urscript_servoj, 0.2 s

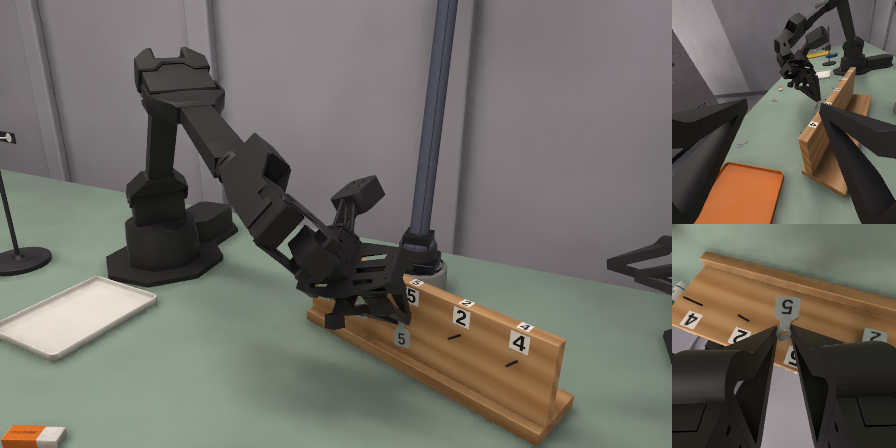R joints 52 35 72 49 72 -129, 267 39 107, -50 52 -69, -36 -85 -38, 12. L joints 3 -19 151 98 74 31, 290 264 212, 24 -97 -9, -94 -21 -29, 66. Camera 810 168 438, -87 -34 -36, -36 93 0
servoj([0.9160, 0.6149, 1.2647, 0.8515, 1.2509, -2.2586]) # right
rq_move(209) # right
servoj([0.0517, -0.3333, 2.6388, 1.7070, 1.2895, 0.5387]) # left
rq_move(0) # left

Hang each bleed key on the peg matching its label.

servoj([0.9225, 0.5716, 1.3391, 0.8480, 1.2212, -2.2728]) # right
rq_move(248) # right
